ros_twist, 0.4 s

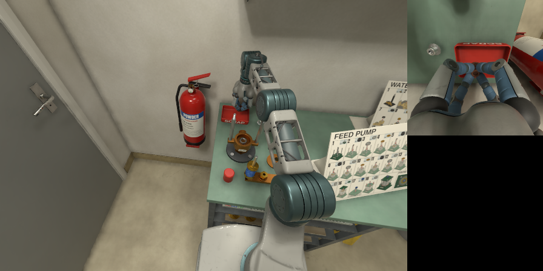R 761 76 909, 5 0 -100, 72 70 3, 14, tips 0 -15 157, 16 0 157, 0 17 157, -17 0 157. Base. Camera 15 173 1559, 62 8 -78, 13 -99 0

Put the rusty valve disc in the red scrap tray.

twist: {linear: {x: 0.000, y: 0.000, z: -0.092}, angular: {x: 0.00, y: -0.02, z: 0.00}}
gripper: {position: 0.000}
thumb: {thumb_x: 0.000, thumb_y: 0.000, thumb_z: 0.000}
index: {index_x: 0.000, index_y: 0.000, index_z: 0.000}
middle: {middle_x: 0.000, middle_y: 0.000, middle_z: 0.000}
ring: {ring_x: 0.000, ring_y: 0.000, ring_z: 0.000}
cmd_vel: {linear: {x: 0.000, y: 0.000}, angular: {z: 0.000}}
